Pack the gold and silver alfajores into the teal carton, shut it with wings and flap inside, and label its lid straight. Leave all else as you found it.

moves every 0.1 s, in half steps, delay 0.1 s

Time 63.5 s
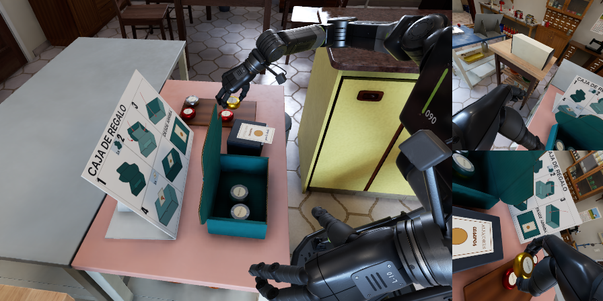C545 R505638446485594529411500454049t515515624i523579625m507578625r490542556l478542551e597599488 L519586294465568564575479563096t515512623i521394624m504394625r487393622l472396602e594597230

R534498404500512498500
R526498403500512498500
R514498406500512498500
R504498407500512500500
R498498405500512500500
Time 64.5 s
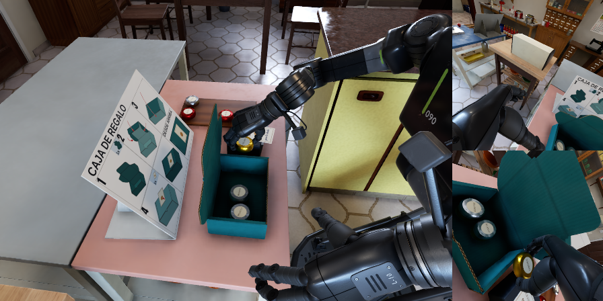C545 R510639394492595532403500476049t515515624i523579625m507578625r490542556l478542551e566620453 L519587294465568564575479563096t515512623i521394624m504394625r487393622l472396602e594597230

R491532455
R499518482
hold
hold
hold
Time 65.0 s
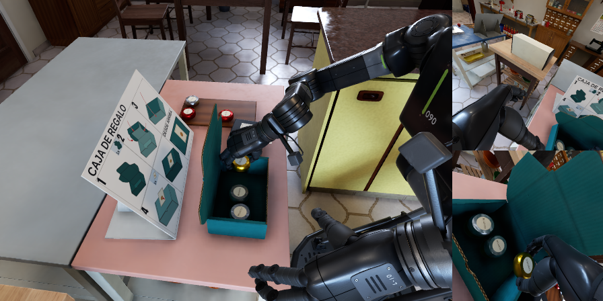C545 R508645384493594532402500478049t515515624i523579625m507578625r490542556l478542551e563623444 L519587294465568564575479563096t515512623i521394624m504394625r487393622l472396602e594597230

hold
hold
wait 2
R501498504
hold
hold
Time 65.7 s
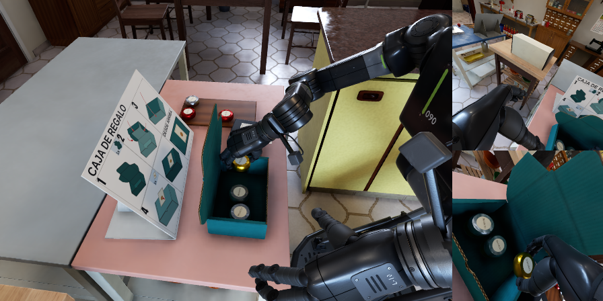C545 R508645384493594532402500478049t515515624i523579625m507578625r490542556l478542551e563623444 L519587294465568565575479563096t515512623i521394624m504394625r487393622l472396602e594597230

hold
R498528502
R496560501
R498574502500502500500
R500570502
R502558502
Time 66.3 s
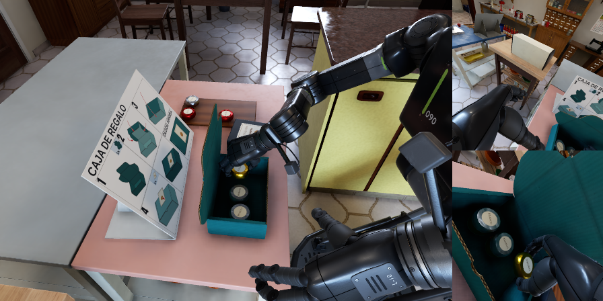C545 R507655384493594532402500478049t515515624i523579625m507578625r490542556l478542551e566626444 L519587294465568564575479563096t515512623i521394624m504394625r487393622l472396602e594597230

R500540502
R500524502
R502516502
hold
hold
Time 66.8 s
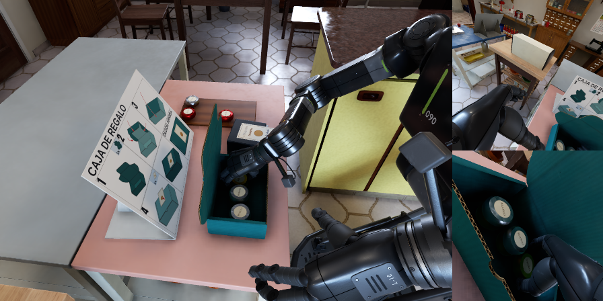C545 R507665384493594532402500479049t515515624i523579625m507578625r490542556l478542551e570630444 L519587294465568564575479563096t515512623i521394624m504394625r487393622l472396602e594597230

hold
R500498502t500507499i500497500m500496499
Rt501500500i500499500m500499500
Rt500499500i500501500m500501500
Rt500499500i500502500m500502500
Rt500499500i500503500m500503500
Rt500498500i500503500m500503500
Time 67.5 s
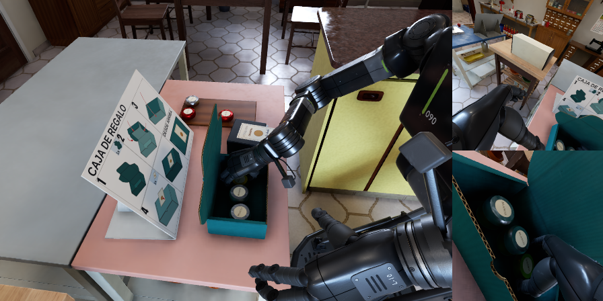C545 R507666384493594532402500479053t516512624i524581625m507580625r490542556l478542551e570630444 L519587294465568565575479563096t515512623i521394624m504394625r487393622l472396602e594597230

Rt500494500i500505500m500505500r500500503l500499502
Rt500495500r500499504l501497503
Rm500503500r501497504l501498505
Rr500499505
R500476502r500500504e491488504
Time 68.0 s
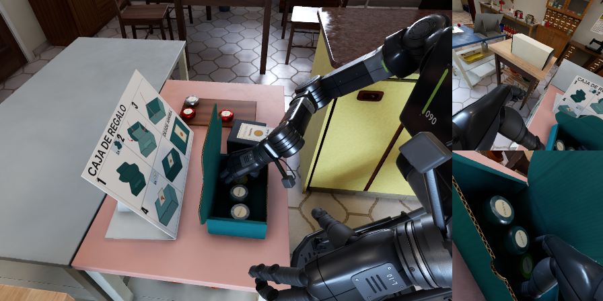C545 R507666384493594532402500479064t515507624i524586625m507585625r490541560l479539555e570630444 L519587294465568565575479563096t515512623i521394624m504394625r487393622l472396602e594597230

R500434502r500501503l500500502e478476504
R501404506t499501500r500500502e470468504
R504402509r500500502l500500502e472468503
R508420531
R514450562500502500500r500500501
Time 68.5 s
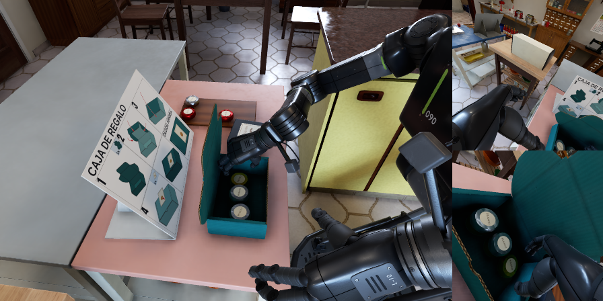C545 R507649385493595532402500479064t515507624i524586625m507586625r490541565l478539558e565624445 L519587294465568565575479563096t515512623i521394624m504394625r487393622l472396602e594597230

R520478590500504500500
R523492606500506500500
R519498606
R512498606500504498500
R501498600500504498500e553464573
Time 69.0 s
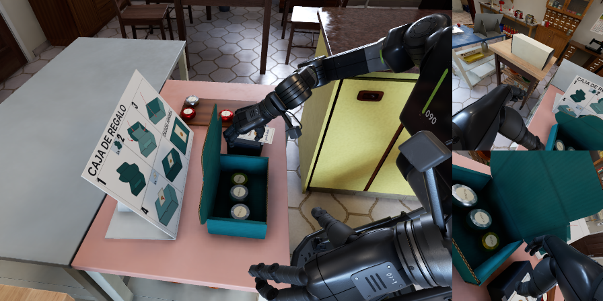C545 R512643407493595532402499481064t515507624i524586625m507586625r490541566l478539559e574619463 L519586294465568565575479563096t515512623i521394624m504394625r487393622l472396602e594597230

R490498598500506500500e547460564
R476498594500506500500
R463500593500506500500
R450500589500504500500
R436500588500506500500
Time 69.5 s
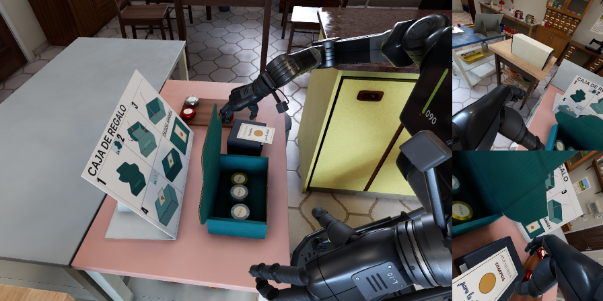C545 R508643432496595532401500486064t515507624i524586625m507586625r490541566l478539559e586610478 L519586294465568564575479563096t515512623i521394624m504394625r487393622l472396602e594597229

R427498584500506502500
R422498580500506502500
R419498577
R419498575500504500500
R419498577500506502500
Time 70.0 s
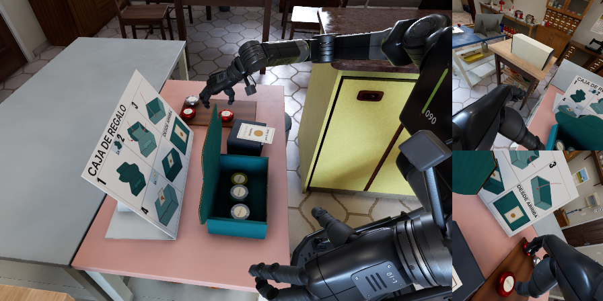C545 R489643454497595532400500491064t515507624i524586625m507586625r490541566l478539559e583607478 L519586294465568564575479563096t515512623i521394624m504394625r487393622l472396602e594597230

R416498580500506502500
R422502580502504502500
R431508577502504502500
R445518574
R457528572
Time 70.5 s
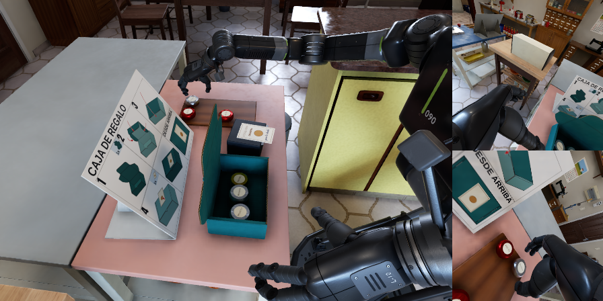C545 R469644475499595532400501495064t515508624i524586625m507586625r490541566l478539559e570605470 L519587294465568564575479563096t515512623i521394624m504394625r487393622l472396602e594597230

R472526554
R488512525
hold
hold
hold
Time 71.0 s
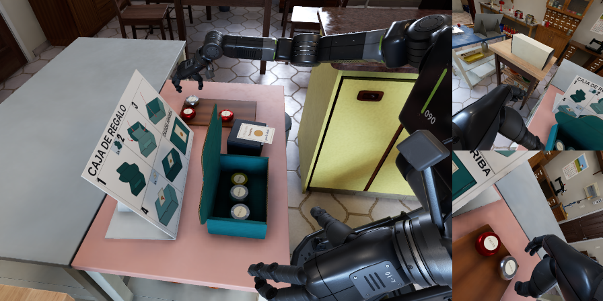C545 R462649487499595532400500496064t515508624i524586625m507586625r490541566l478539559e564602465 L519587294465568564575479563096t515512623i521394624m504394625r487393622l472396602e594597229

hold
hold
R502498498
hold
R502498498
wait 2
R502496500
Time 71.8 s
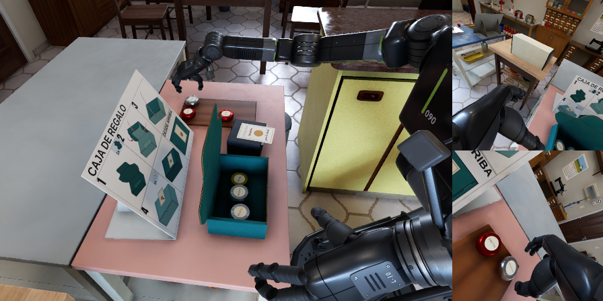C545 R462649486499594533400500496064t515508624i524586625m507586625r490541566l478539559e564603464 L519587294465568564575479563096t515512623i521394624m504394625r487393622l472396602e594597230

R502500500t500497500i500502500m500503500
R502526500
R502552502i500502500
R502558502
R502546502
R502534500
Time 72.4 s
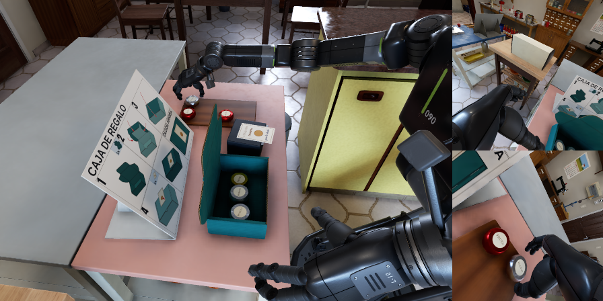C545 R462659487499595533400500496069t515505624i524589625m507589625r490541566l478539559e563605462 L519587294465568564575479563096t515512623i521394624m504394625r487393622l472396602e594597230

R502522500
R502508500
hold
R502498500
hold
hold
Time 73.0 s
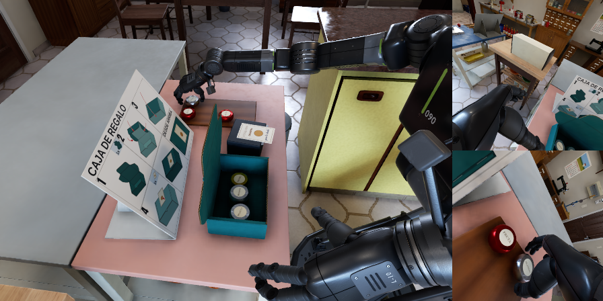C545 R462663487499594533400500496069t515505624i524589625m507589625r490541566l478539559e563607460 L519586294465568564575479563096t515512623i521394624m504394625r487393622l472396602e594597229

Rt500506500i500495500m500495500
hold
Ri500495500m500495500
Rt500505500i500495500m500495500
Ri500495500m500495500
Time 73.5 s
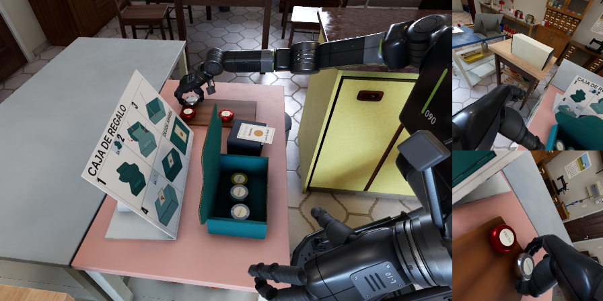C545 R462663487499594533400500496058t515510624i524583625m507583625r490541566l478539559e563607460 L519587294465568564575479563096t515512623i521394624m504394625r487393622l472396602e594597230

Rt500504500i500499500m500495500
Rt501500500m499500500
Rt501506500i500497500m500498500
Rt501511499i500494500m500495499r500500497l501500497
Rt500514498i499492499m500493498
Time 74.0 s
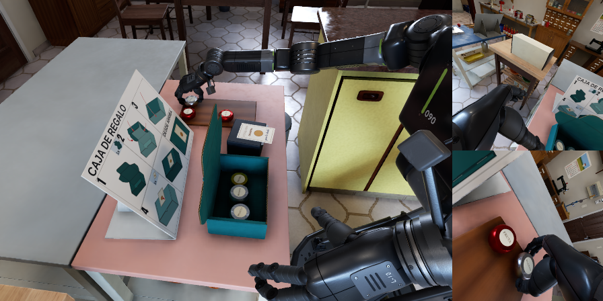C545 R462663487499594533400500496053t515513624i524582625m506581625r490541566l478539559e563607460 L519587294465568564575479563096t515512623i521394624m504394625r487393622l472396602e594597229

R502476500m500492498r500500497
R502440500t500513498i499490499m500490498r500500497l501501498
R502410500l501501498e508470529
R506404497r500500497l500500498e508466529
R516418487t500514499r500500497l500500498
